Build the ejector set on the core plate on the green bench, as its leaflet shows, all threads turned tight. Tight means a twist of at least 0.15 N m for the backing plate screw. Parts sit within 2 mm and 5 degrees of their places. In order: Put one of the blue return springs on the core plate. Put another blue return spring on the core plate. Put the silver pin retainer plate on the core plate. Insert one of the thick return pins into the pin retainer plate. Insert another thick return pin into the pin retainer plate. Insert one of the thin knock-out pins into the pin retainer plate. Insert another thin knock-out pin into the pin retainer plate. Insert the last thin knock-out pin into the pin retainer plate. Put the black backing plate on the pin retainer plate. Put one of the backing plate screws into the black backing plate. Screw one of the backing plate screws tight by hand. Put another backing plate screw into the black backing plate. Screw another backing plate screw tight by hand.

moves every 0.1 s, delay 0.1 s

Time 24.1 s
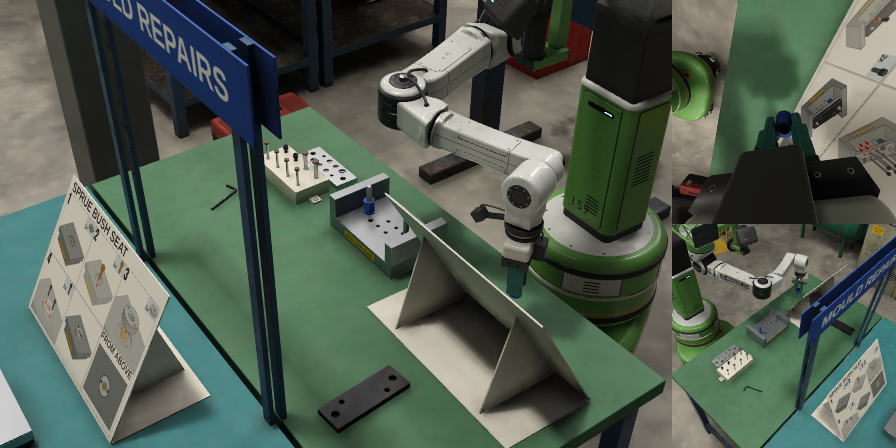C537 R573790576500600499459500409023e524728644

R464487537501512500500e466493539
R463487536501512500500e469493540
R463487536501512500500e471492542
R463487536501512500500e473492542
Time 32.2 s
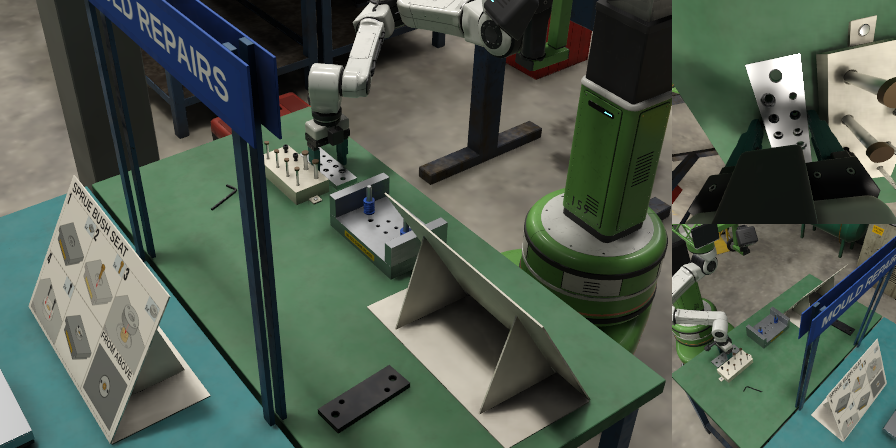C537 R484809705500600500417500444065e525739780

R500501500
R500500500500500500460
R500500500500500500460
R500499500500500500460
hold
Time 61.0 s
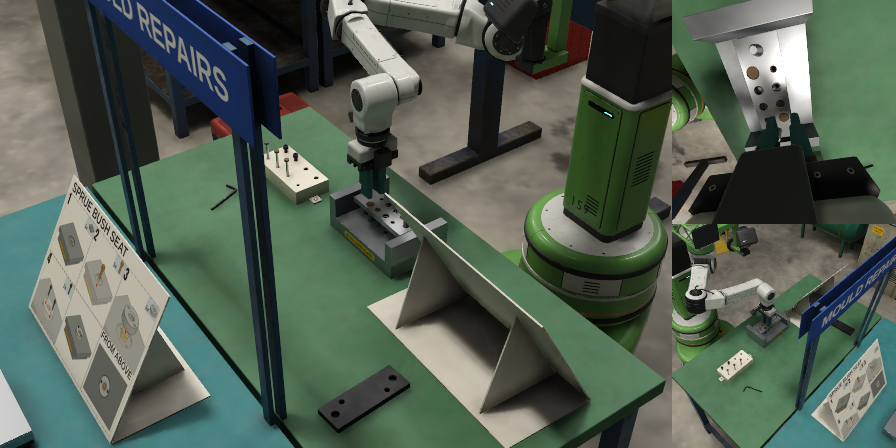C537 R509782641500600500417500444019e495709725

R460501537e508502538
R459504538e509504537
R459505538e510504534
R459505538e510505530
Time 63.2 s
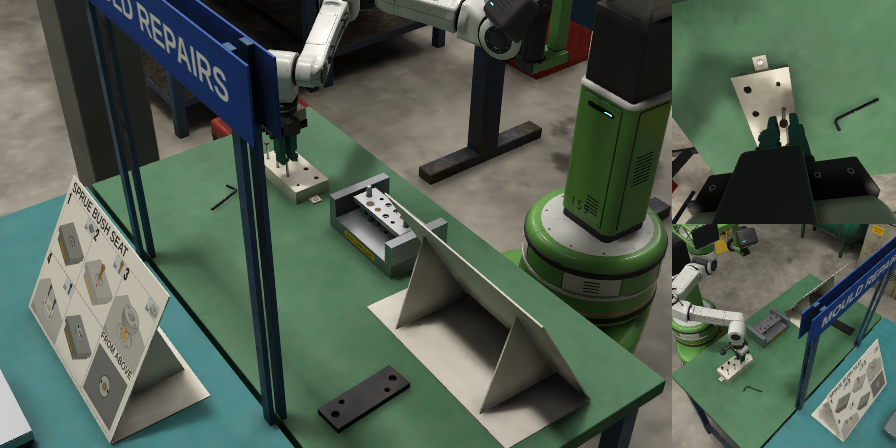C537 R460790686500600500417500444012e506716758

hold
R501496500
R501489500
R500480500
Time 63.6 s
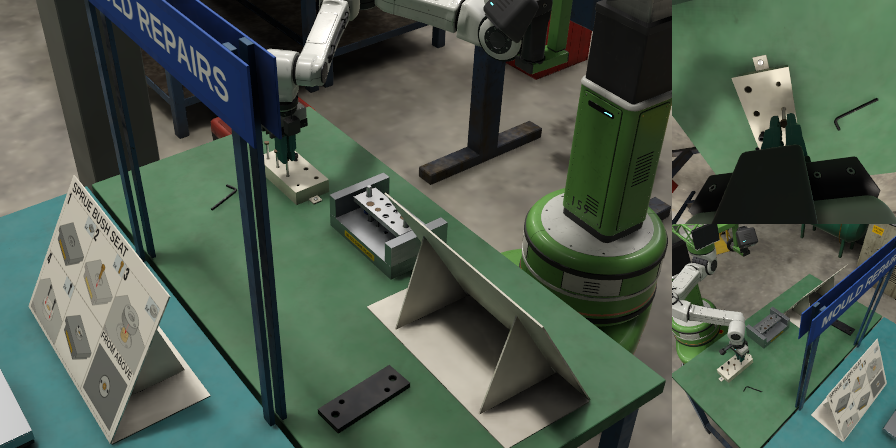C537 R461789686500600500417500444010e506716758

R501473499
R507470495e502480498
R518472487e502480497
R528477479e500482493
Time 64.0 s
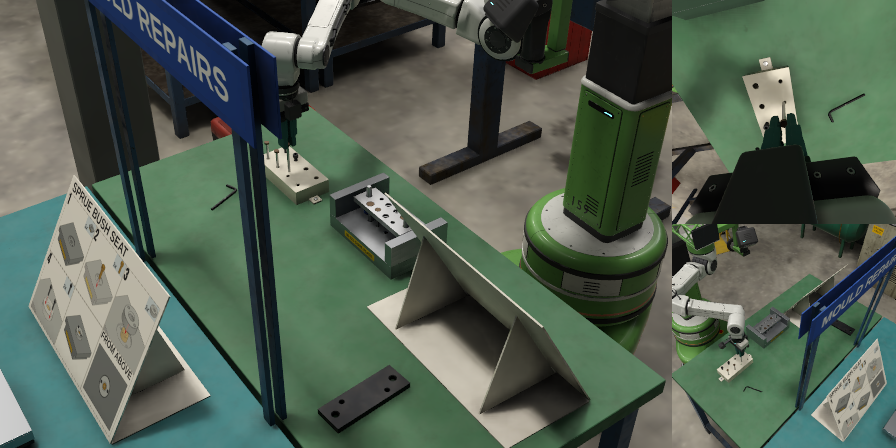C537 R463778685500600500417500444010e507710758

R536483473e498486490
R540487470e496488486
R541489469e495489484
R541488469e495488482
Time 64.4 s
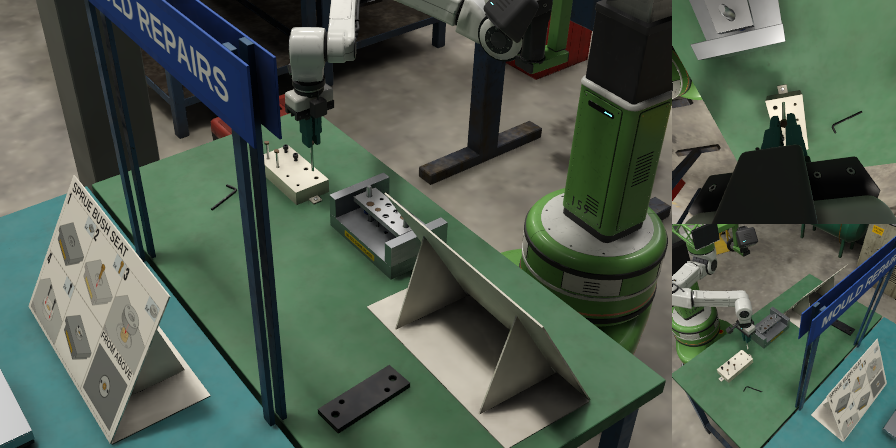C537 R478771673499600500417500444010e506703754

R541488470e494489478
R540488470e494488477
R540488469e494487474
R541488469e494489471
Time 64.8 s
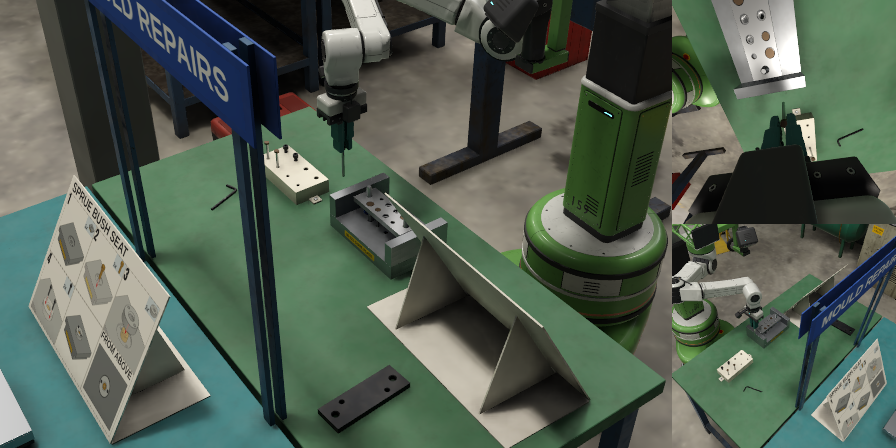C537 R495766659499600500417500444010e504697746

R541488469
R538493471e490506469
R533503475e489514470
R524513482
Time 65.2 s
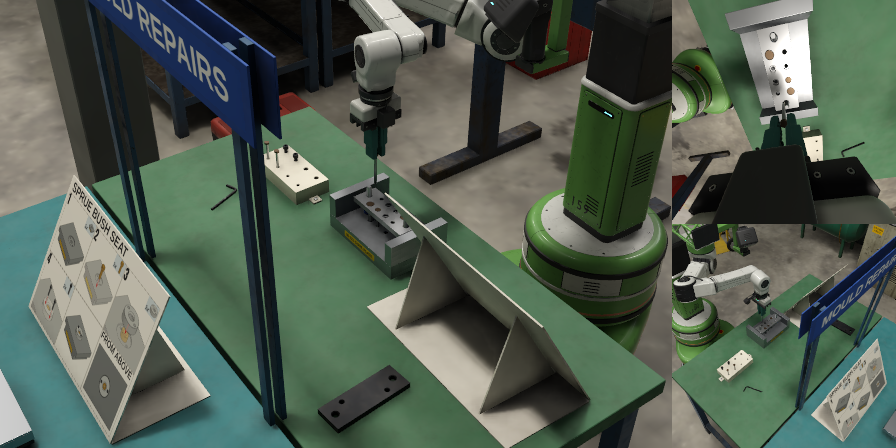C537 R512762646500600500417500444010e500695733

R514518490
R506517496
R502513499
R500507500
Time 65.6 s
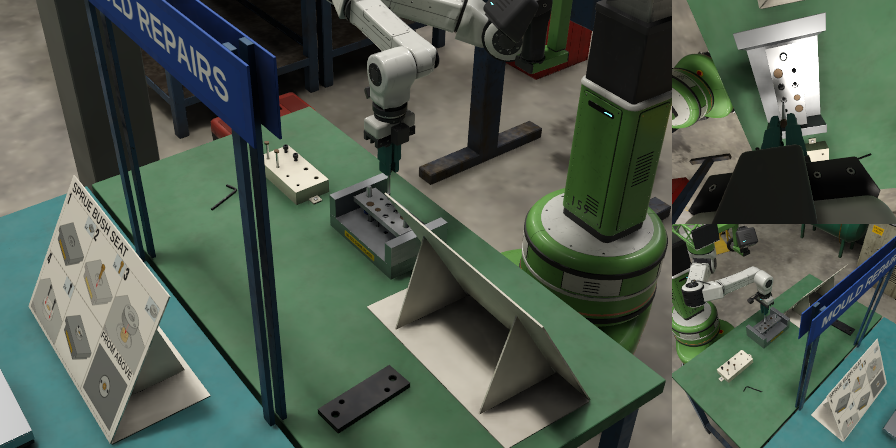C537 R517769642500600500417500444010e497700725

hold
R500500500
R500500500
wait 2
R500504500
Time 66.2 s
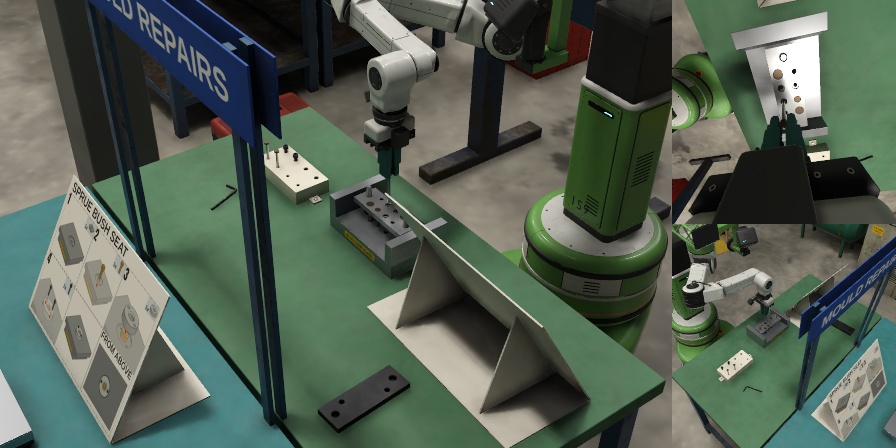C537 R517771642500600500417500444010e497702725

R500509499
R500514500
R500516500
R500521500
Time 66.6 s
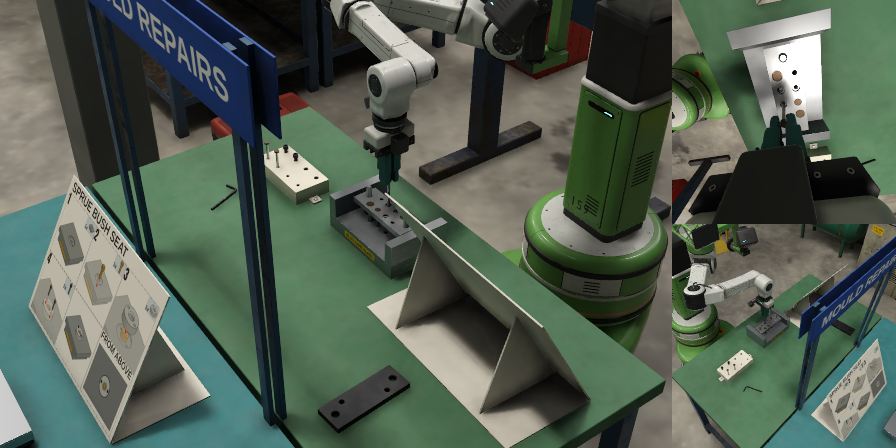C537 R517775642500600500417500444010e496704725

R500525500e497514498
R500525500e498511496
R500522500e498512497
R500518501
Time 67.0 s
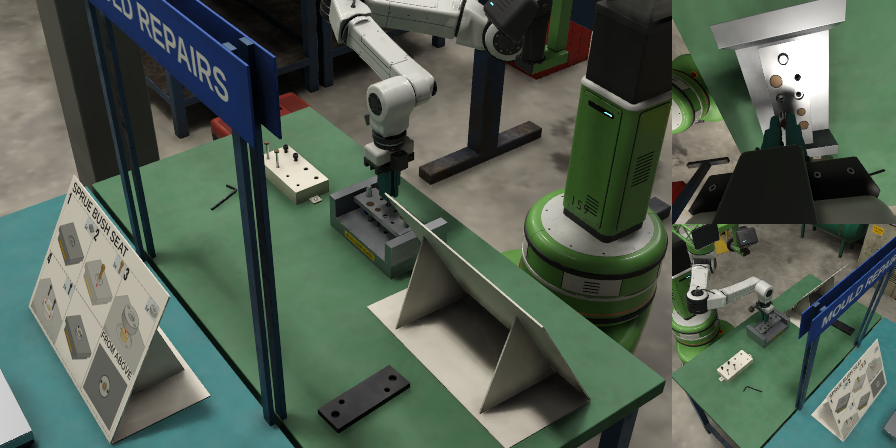C537 R517786642500600500417500444010e495710723

R500514501
R500508500
hold
hold
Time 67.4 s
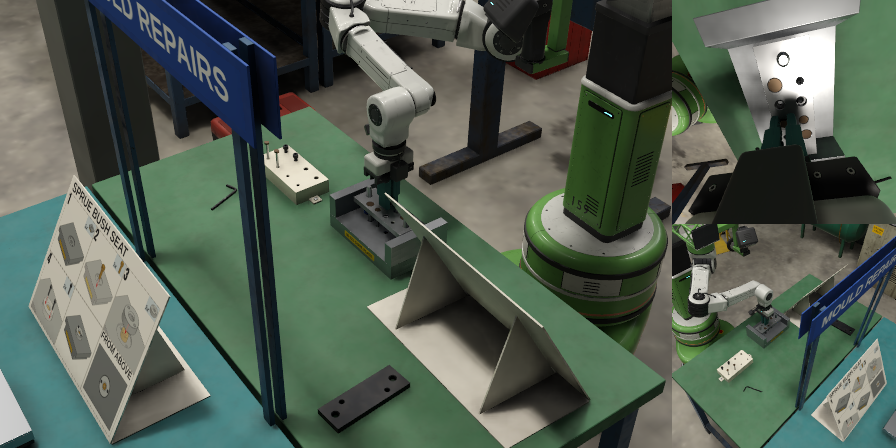C537 R517791642500600500417500444010e494714723

R501500500500500500510
R501500500500500500509
hold
hold
R500498500
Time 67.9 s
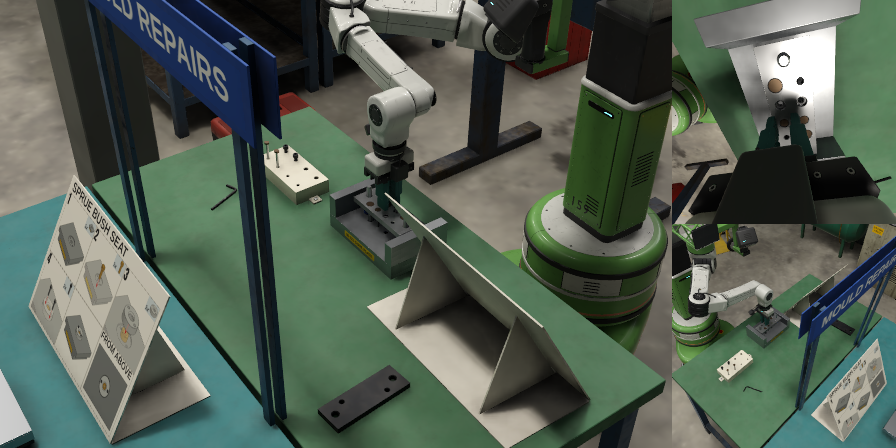C537 R517791642500600500417500444020e494714723

R500490500
R498480502
R489473509
R479472517500500500503
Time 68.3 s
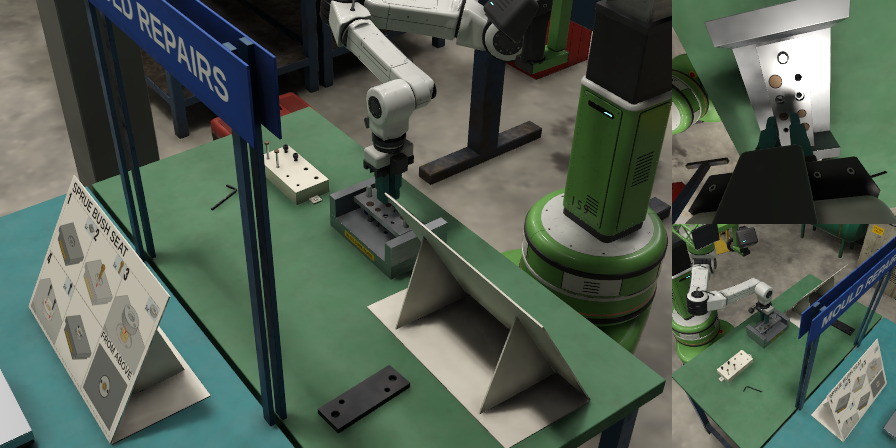C537 R516785642500600500417500444019e495711724

R469483526e509487533
R461496533e510496539
R457502536e510504538
R457504536e511504537
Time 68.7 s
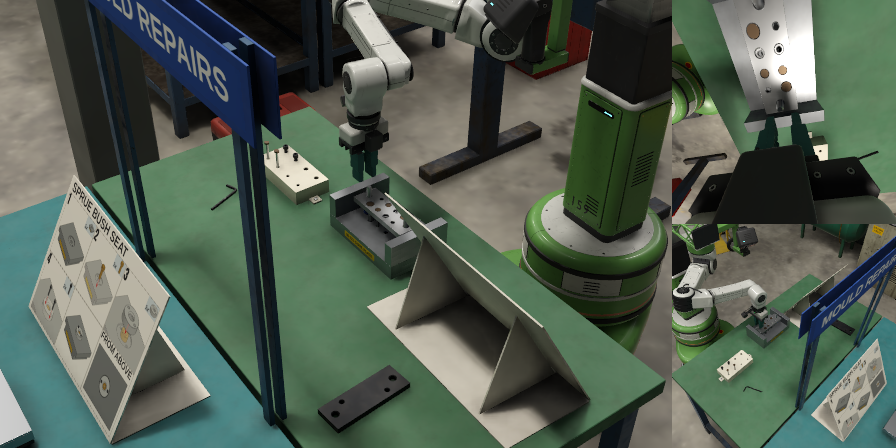C537 R504779653500600500417500444022e499707738

R457505536e511504531
R457504536e511505528
R457503536e510505523
R457504536e509506520
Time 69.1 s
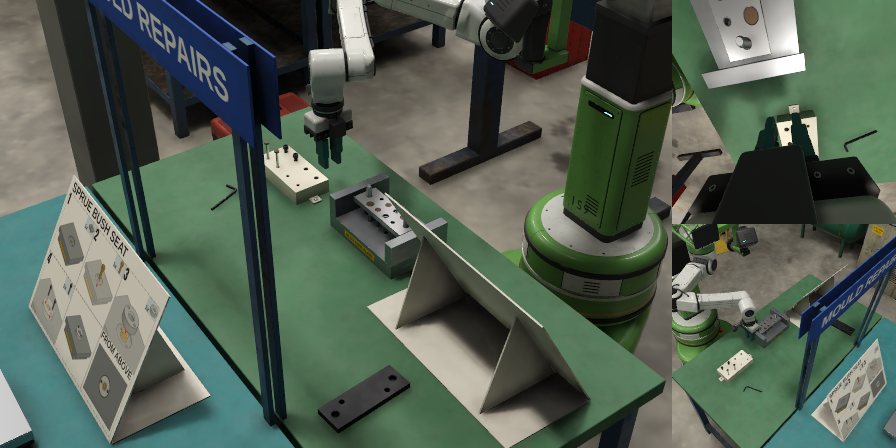C537 R484781670500600500417500444022e504709752

R457504536e508505517
R457504536e507505514
R458504535e505505510
R461505532e503507507
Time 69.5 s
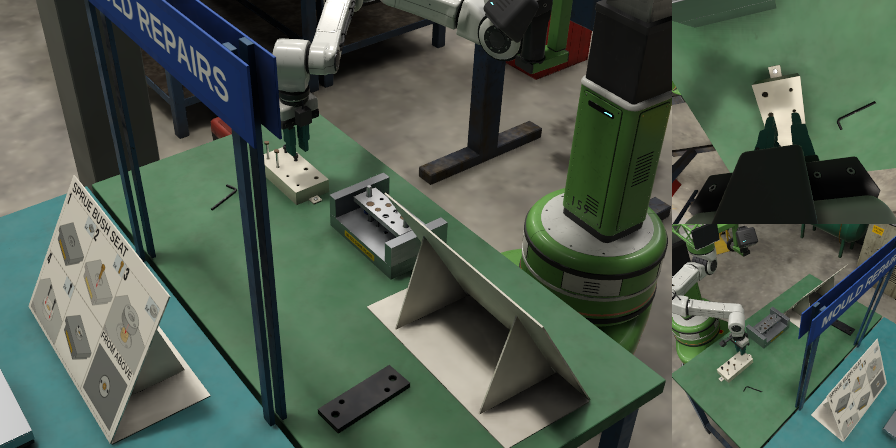C537 R465783686500600500417500444022e507711760

R472510524e501509504
R483516514
R492515506
R498510502
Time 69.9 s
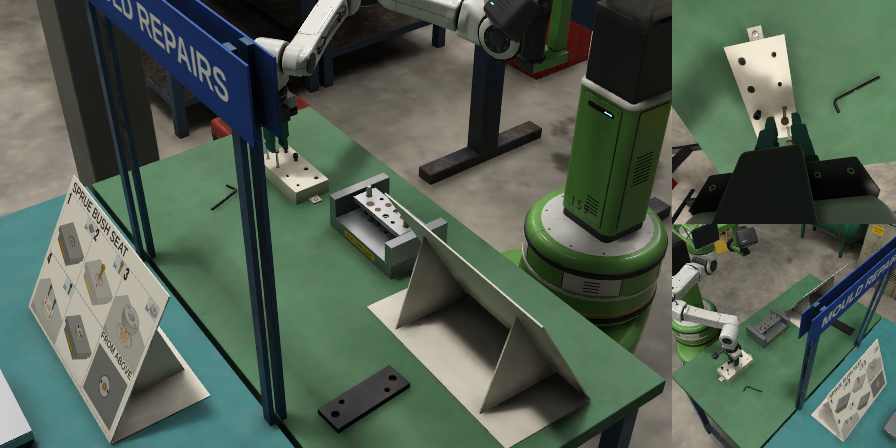C537 R454789695501600500417500444022e508715762

hold
R500502500
hold
hold
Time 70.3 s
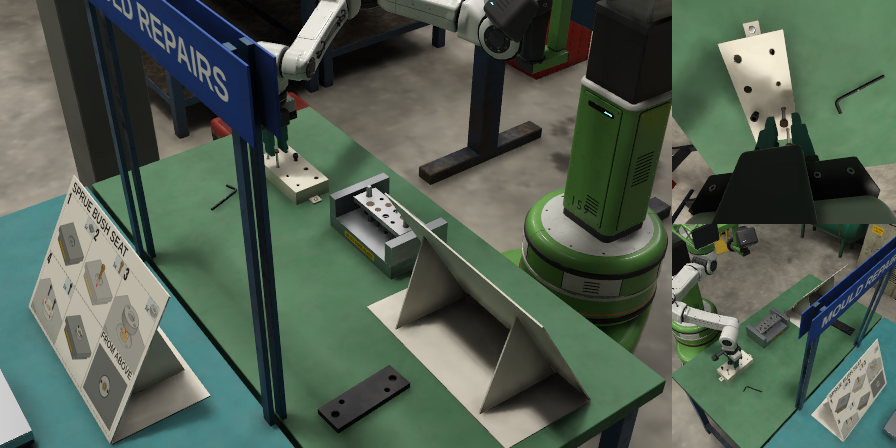C537 R454791696500600500417500444022e508717762

hold
R501499499500500500478
hold
hold
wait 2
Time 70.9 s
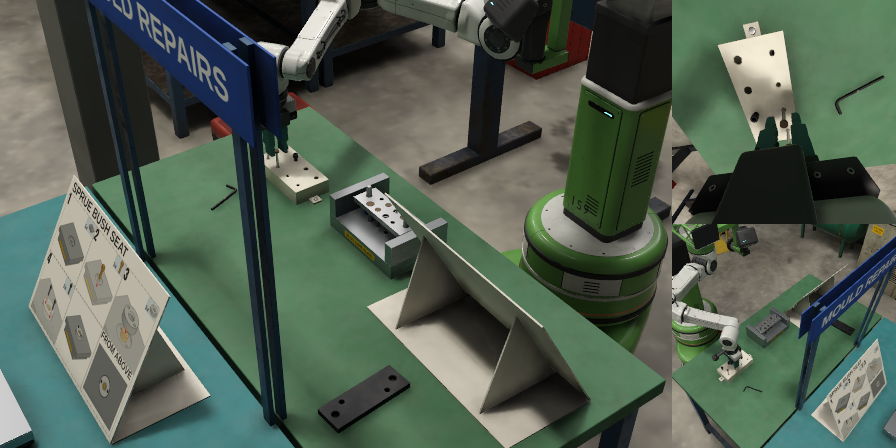C537 R454790695500600500417500444018e508717762

hold
hold
hold
R500496501
R500489501
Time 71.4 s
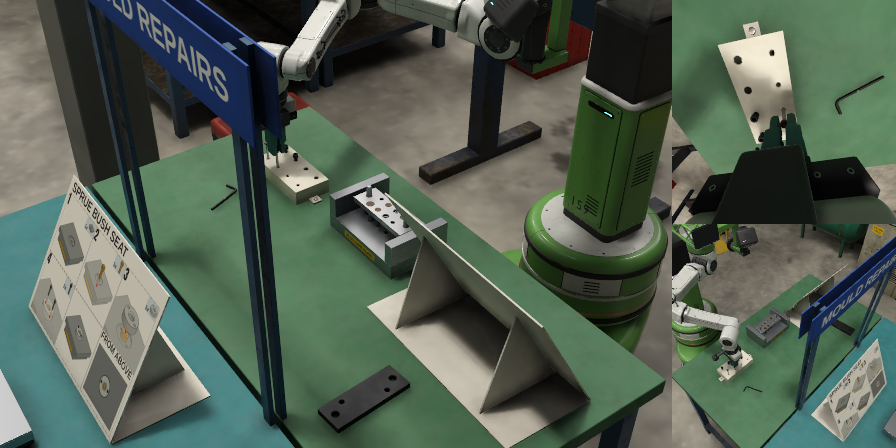C537 R454790695500600500417500444010e508717762

R500479500
R500471500e501482498
R505466496e502478498
R512463488e502477496
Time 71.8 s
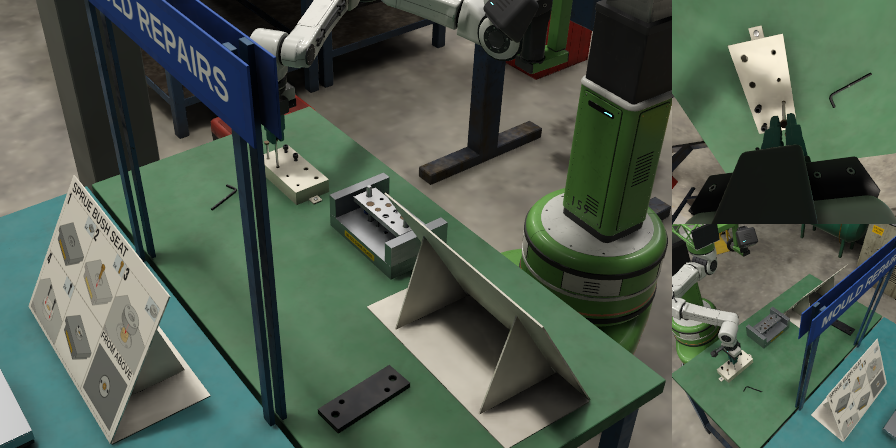C537 R454781695500600500417500444010e508712762

R522469478e501480494
R531482469e498486491
R536491464e495490487
R538495462500500499500e493492484
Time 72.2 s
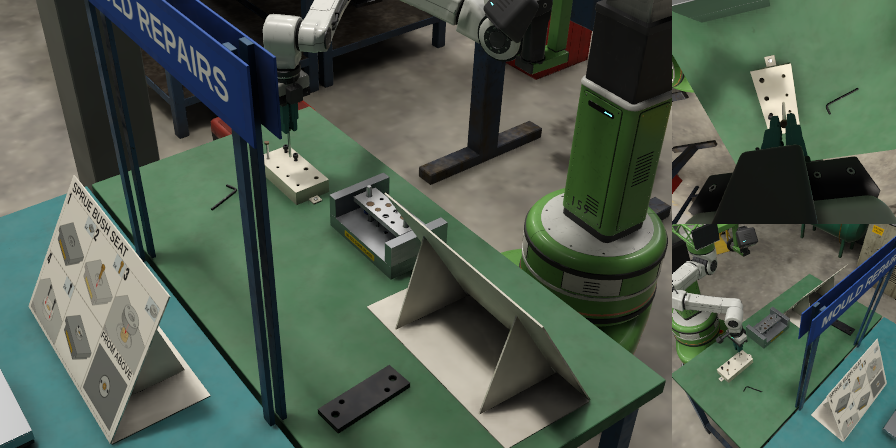C537 R465770685500600500417500444010e509704759

R537496462e492492481
R537496462e492492480
R538496462e491493476
R538496463e491494473
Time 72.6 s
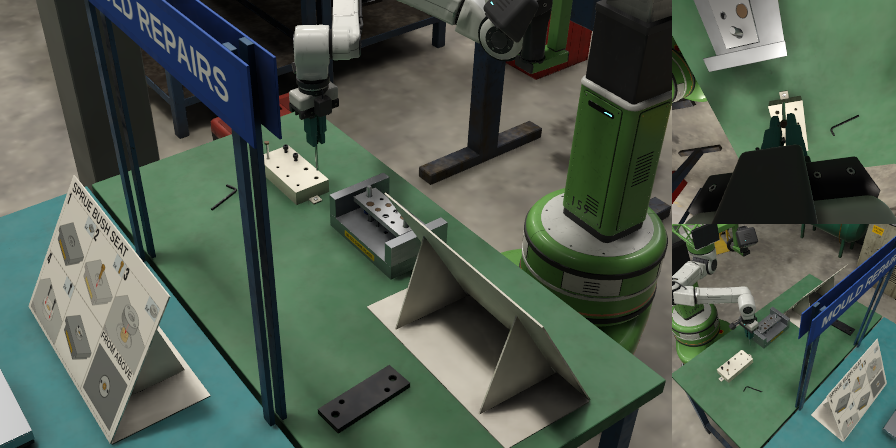C537 R481768668500600500417500444010e505700751

R538495463e491494471
R538495462e491494467
R537496462e492493464
R537496462e493493462
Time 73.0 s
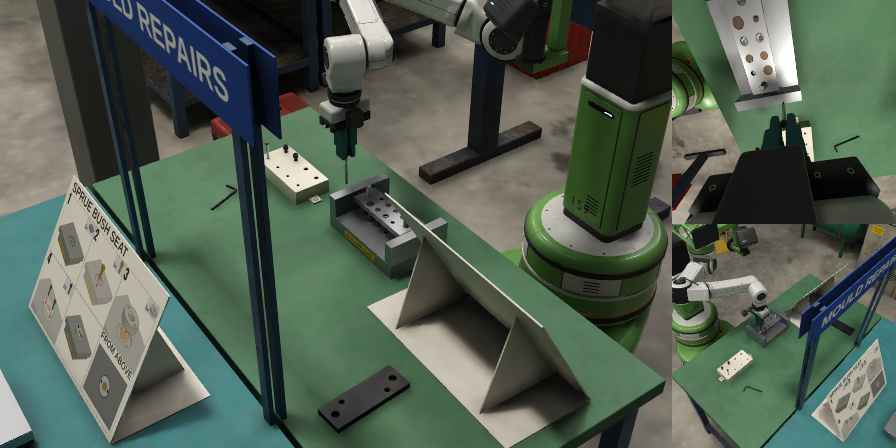C537 R497766651500600500417500444010e501697739

R537496464e495494461
R535497465e496496462
R528502472e497500467
R518510482e497504478
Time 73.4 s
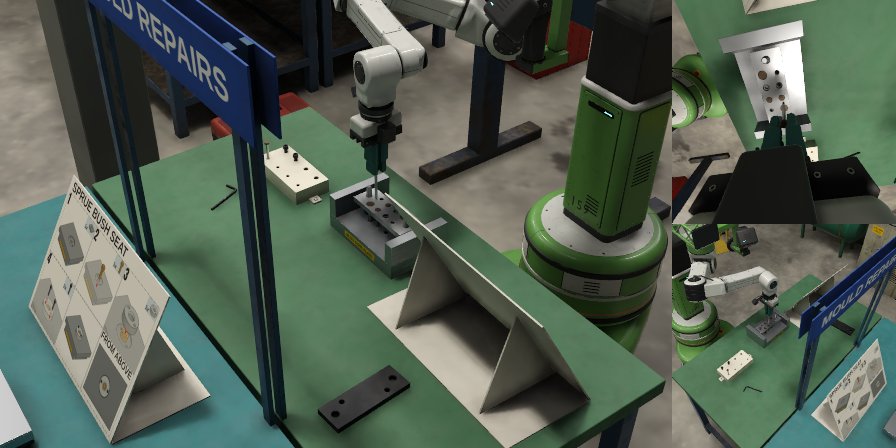C537 R512765636500600500417500444010e499695722

R509514491
R503511497
R501506500
R500503500
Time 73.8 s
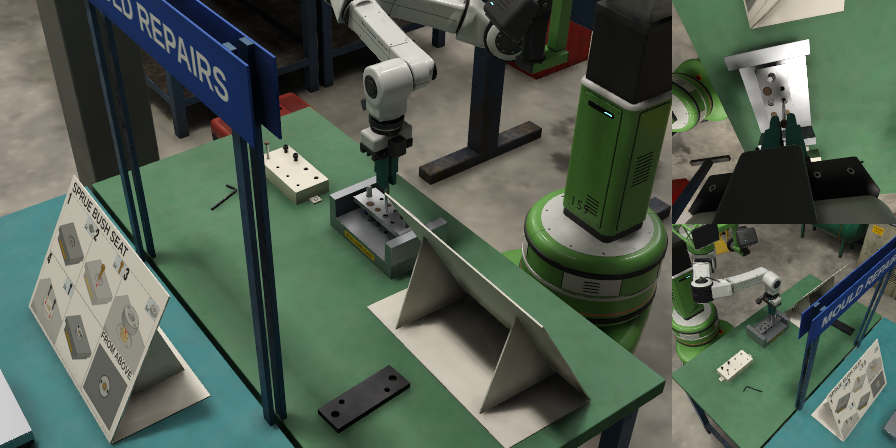C537 R515770632501600500417500444010e497697715

hold
hold
hold
R499504501
R498509501
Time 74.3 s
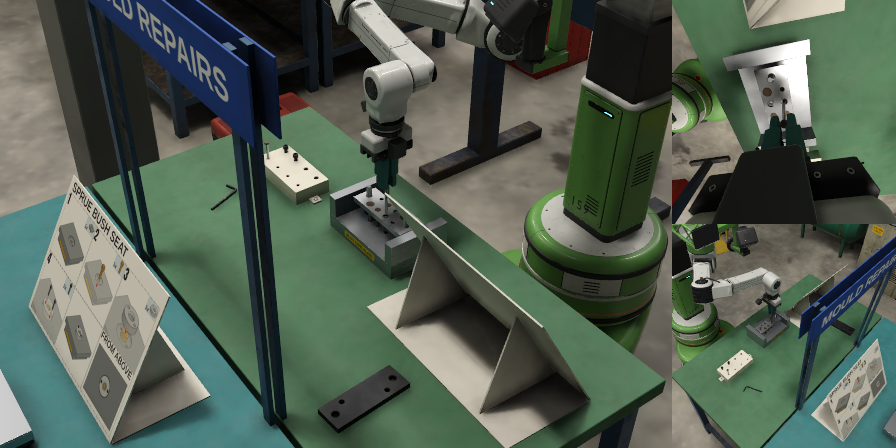C537 R515771632500600500417500444010e497698715

R499513501
R500516501
R501521500
R500525500e497512497
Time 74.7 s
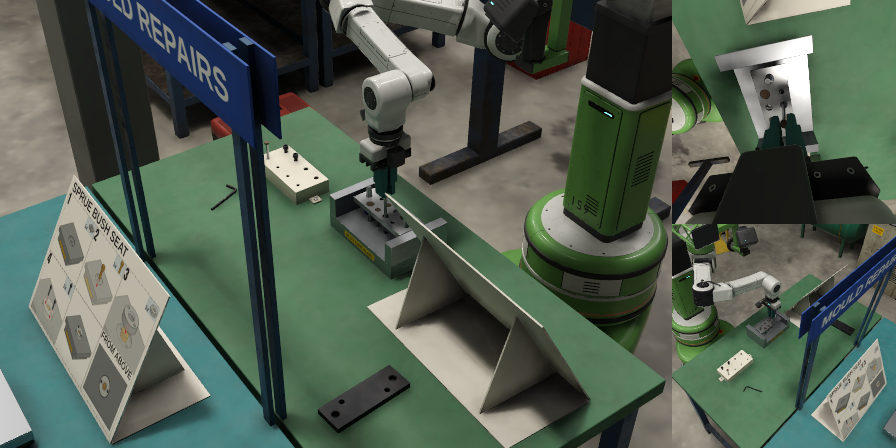C537 R515777632500600500417500444010e496701715

R500525500
R501522500
R500519500
R500516500
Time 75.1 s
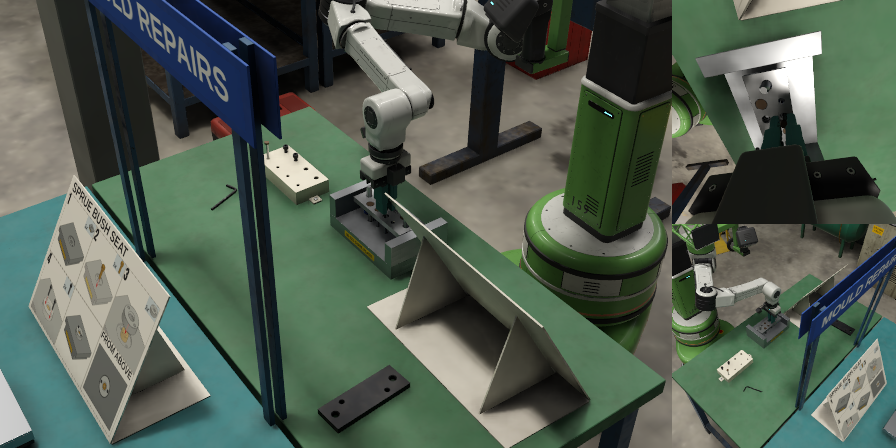C537 R515788632501600500417500444010e495707714

R500508501
R500503501
hold
hold
R500500501500500500510
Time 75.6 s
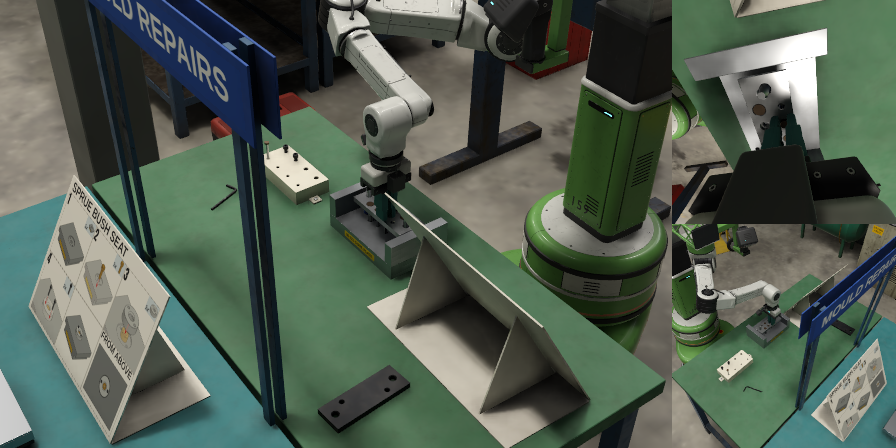C537 R515791632500600499417500444010e494710713

R500500501500500500509
hold
hold
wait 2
R500498500
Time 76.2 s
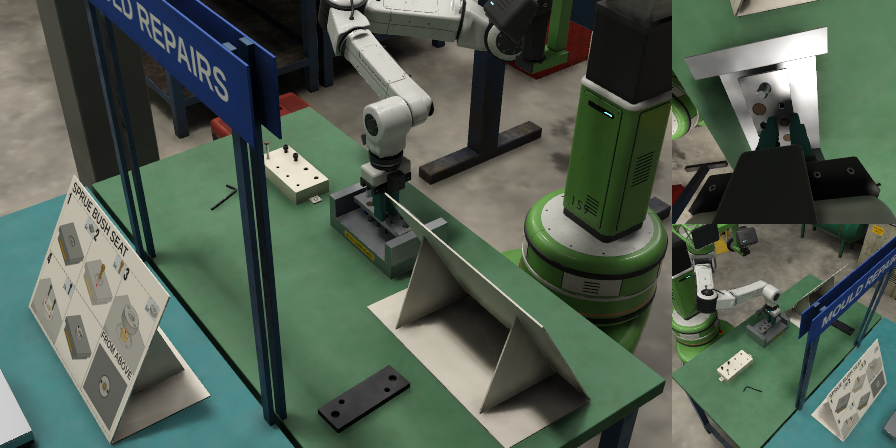C537 R515791632500600500417500444019e494710713

R500491500
R499481501
R493473508e504481512
R485471516500500500503e506477521
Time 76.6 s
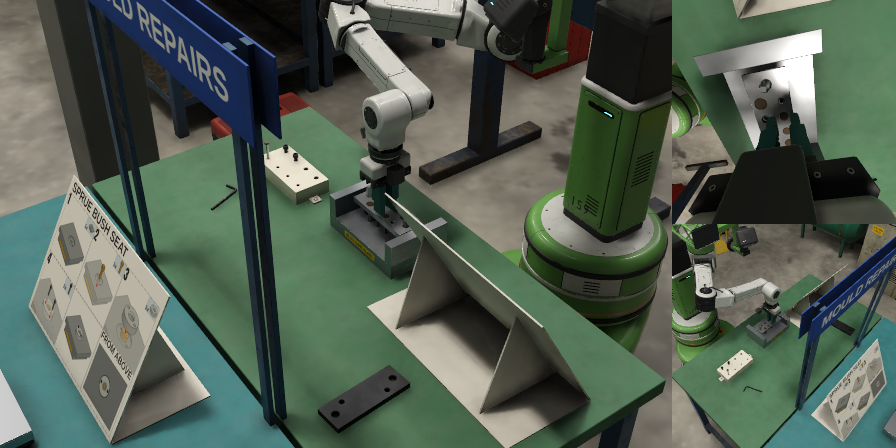C537 R515785633500600499417500444019e495708714

R475481526
R467494534
R463501539
R463503539e508501539
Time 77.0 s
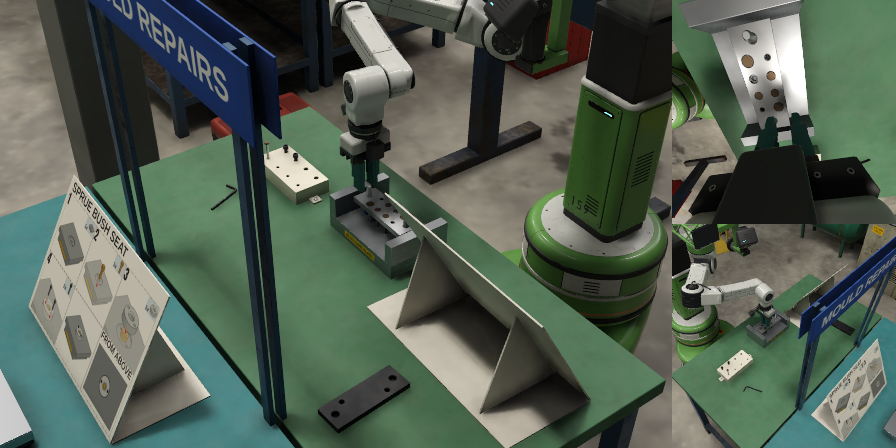C537 R503779645500600499417500444022e497702727

R464503538
R464503538
R464503539e511503532
R463503539e511501528
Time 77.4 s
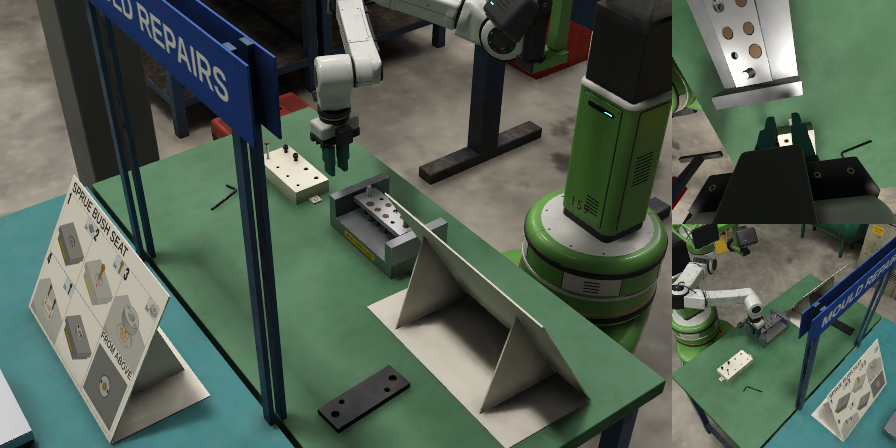C537 R487781662501600499417500444022e501704744

R463503538e510503524
R463503538e509505521
R464503539e509505520
R464503539e508505517
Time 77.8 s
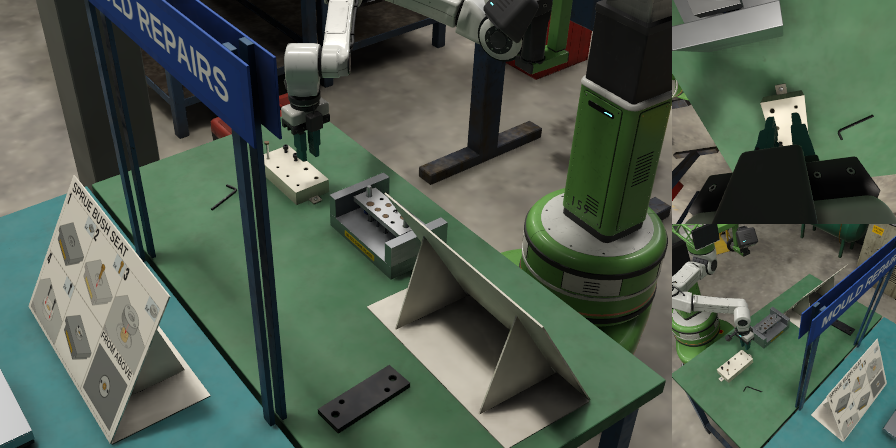C537 R472782679501600499417500444022e506705755

R464503538e507505514
R464503538
R465503537
R468505533
